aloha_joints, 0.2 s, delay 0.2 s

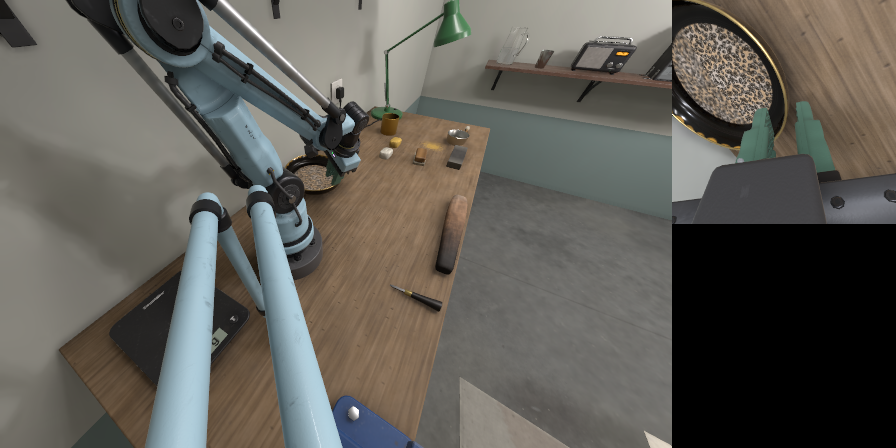R joints -29 -18 132 23 86 9, 157 184 86, -12 38 -92, 30 -87 -40, 22. Camera 21 -362 468, 18 67 -72, 97 -26 0
[-0.510, -0.312, 2.297, 0.406, 1.493, 0.165, 0.24]

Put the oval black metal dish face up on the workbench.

[-0.584, -0.083, 2.572, 0.393, 1.470, 0.237, 0.24]
